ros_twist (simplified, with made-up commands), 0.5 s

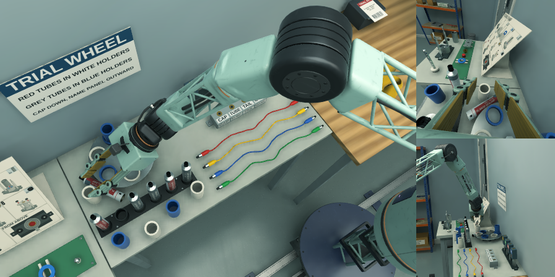R 688 860 1030, 8 77 -64, 100 -9 1, 57. Base. Camera 263 751 2099, 31 -24 -92, -53 -85 4

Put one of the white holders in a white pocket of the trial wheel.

twist: {linear: {x: 0.002, y: 0.014, z: -0.045}, angular: {x: 0.00, y: 0.00, z: 0.00}}
gripper: {position: 0.057}
cmd_vel: {linear: {x: 0.000, y: 0.000}, angular: {z: 0.000}}
